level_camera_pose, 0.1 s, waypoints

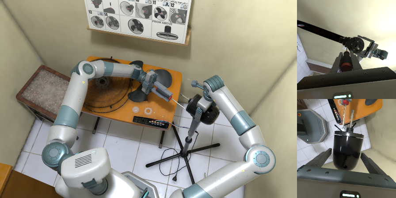R 249 1257 543, 3 100 0, 67 -1 74, 122. L 72 1336 661, 74 -5 -67, 29 -87 39, 30. Base. Camera 2259, -3 90 44, 100 3 0
R562814386503600500567499574122 L518834415574495433529413539030 B500500500

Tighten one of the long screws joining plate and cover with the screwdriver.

R562819386502600500567499574090 L518834415575495434532415543000
